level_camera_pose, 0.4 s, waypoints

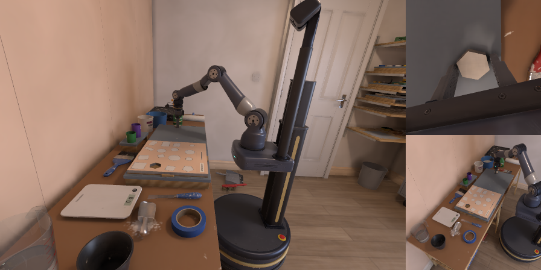R -163 416 1355, 0 100 0, -17 0 99, 54. Base. Camera 484, 2 34 94, 100 -7 0
R459604589500600500483500599054 B500500500

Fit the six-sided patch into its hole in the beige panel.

R459604589500600500483500599038
